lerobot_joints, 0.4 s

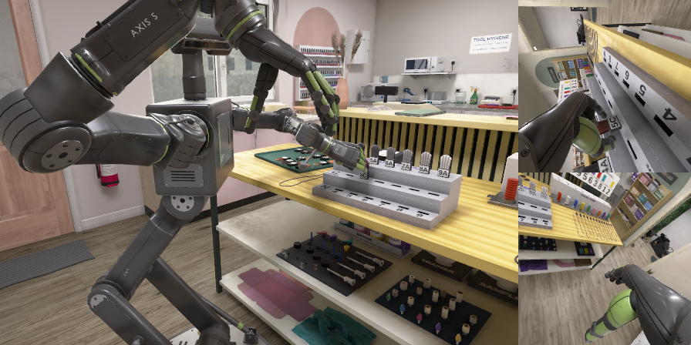R joints 54 108 -7 114 111 -93 20, 290 -425 350, 0 0 -100, 100 0 0, 96, tips 15 -12 123, 21 106 124, 4 106 125, -13 107 122, -28 104 102. L joints 79 49 -89 127 18 -81 20, 520 198 108, 56 59 -58, -72 70 1, 22, tips 15 -21 124, 15 -73 125, 6 -43 72, -10 -41 63, -21 -39 58. Torso joints 390. Base. Camera 297 -912 421, -10 95 -28, 99 10 -2
{"right_j1.pos": 54.4, "right_j2.pos": 108.5, "right_j3.pos": -7.3, "right_j4.pos": 113.6, "right_j5.pos": 110.6, "right_j6.pos": -92.6, "right_j7.pos": 20.1, "right_grip.pos": 100, "right_thumb_x.pos": 14.9, "right_thumb_y.pos": -12.0, "right_thumb_z.pos": 123.1, "right_index_x.pos": 21.1, "right_index_y.pos": 105.6, "right_index_z.pos": 124.2, "right_middle_x.pos": 3.9, "right_middle_y.pos": 106.3, "right_middle_z.pos": 125.3, "right_ring_x.pos": -12.5, "right_ring_y.pos": 106.7, "right_ring_z.pos": 121.6, "right_little_x.pos": -28.2, "right_little_y.pos": 104.4, "right_little_z.pos": 102.2, "left_j1.pos": 79.0, "left_j2.pos": 49.1, "left_j3.pos": -88.8, "left_j4.pos": 126.7, "left_j5.pos": 18.1, "left_j6.pos": -81.3, "left_j7.pos": 19.8, "left_grip.pos": 23, "left_thumb_x.pos": 15.3, "left_thumb_y.pos": -20.9, "left_thumb_z.pos": 123.8, "left_index_x.pos": 15.1, "left_index_y.pos": -73.5, "left_index_z.pos": 125.3, "left_middle_x.pos": 6.3, "left_middle_y.pos": -43.2, "left_middle_z.pos": 72.5, "left_ring_x.pos": -9.9, "left_ring_y.pos": -41.0, "left_ring_z.pos": 63.4, "left_little_x.pos": -21.3, "left_little_y.pos": -38.8, "left_little_z.pos": 58.0, "t1.pos": 390.4, "forward.pos": 0.0, "left.pos": 0.0, "turn_left.pos": 0.0}

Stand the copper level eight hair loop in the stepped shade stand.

{"right_j1.pos": 54.3, "right_j2.pos": 108.5, "right_j3.pos": -7.3, "right_j4.pos": 113.6, "right_j5.pos": 110.5, "right_j6.pos": -92.6, "right_j7.pos": 20.1, "right_grip.pos": 100, "right_thumb_x.pos": 14.9, "right_thumb_y.pos": -12.0, "right_thumb_z.pos": 123.1, "right_index_x.pos": 21.1, "right_index_y.pos": 105.6, "right_index_z.pos": 124.3, "right_middle_x.pos": 3.9, "right_middle_y.pos": 106.3, "right_middle_z.pos": 125.3, "right_ring_x.pos": -12.6, "right_ring_y.pos": 106.7, "right_ring_z.pos": 121.6, "right_little_x.pos": -28.2, "right_little_y.pos": 104.3, "right_little_z.pos": 102.2, "left_j1.pos": 85.2, "left_j2.pos": 69.5, "left_j3.pos": -80.4, "left_j4.pos": 131.6, "left_j5.pos": 49.9, "left_j6.pos": -65.8, "left_j7.pos": 4.6, "left_grip.pos": 28, "left_thumb_x.pos": 15.3, "left_thumb_y.pos": -17.9, "left_thumb_z.pos": 123.8, "left_index_x.pos": 15.1, "left_index_y.pos": -76.5, "left_index_z.pos": 125.2, "left_middle_x.pos": 6.3, "left_middle_y.pos": -43.2, "left_middle_z.pos": 74.5, "left_ring_x.pos": -9.9, "left_ring_y.pos": -41.0, "left_ring_z.pos": 65.4, "left_little_x.pos": -20.8, "left_little_y.pos": -38.6, "left_little_z.pos": 59.1, "t1.pos": 390.4, "forward.pos": 0.0, "left.pos": 0.0, "turn_left.pos": 0.0}
